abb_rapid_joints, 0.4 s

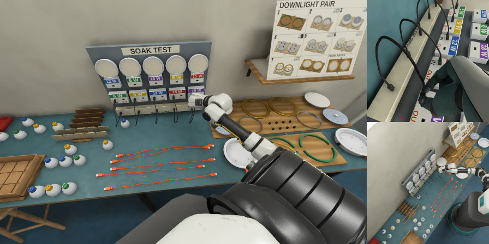R joints -3 44 101 39 -34 -61, 517 -467 150, 63 -50 -60, 62 79 -1, 0, tips 15 37 124, 16 58 126, 7 45 63, -10 43 56, -22 42 50. Torso joints 438. Base. Head -36 50. Camera 53 -51 717, 52 -38 -77, -59 -81 0
MoveAbsJ [-3.4,44.4,101.3,39.3,-33.6,-60.7], vmax, fine, tool0;
g_MoveTo 0.0;
Set_thumb [15.0,36.8,124.3];
Set_index [15.5,57.8,126.3];
Set_middle [6.7,44.6,63.2];
Set_ring [-9.9,43.4,55.8];
Set_little [-22.3,41.6,50.4];
Set_torso [438.4];
Set_base [0.0,0.0,0.0];
Set_head [-36.0,49.7];

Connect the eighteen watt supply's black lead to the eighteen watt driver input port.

MoveAbsJ [2.5,47.4,94.2,64.2,-32.7,-85.4], vmax, fine, tool0;
Set_thumb [17.1,45.7,121.3];
Set_index [16.6,48.8,123.3];
Set_middle [6.7,45.6,62.2];
Set_ring [-10.0,43.5,55.7];
Set_little [-22.0,41.6,50.3];
Set_base [0.2,-0.1,0.0];
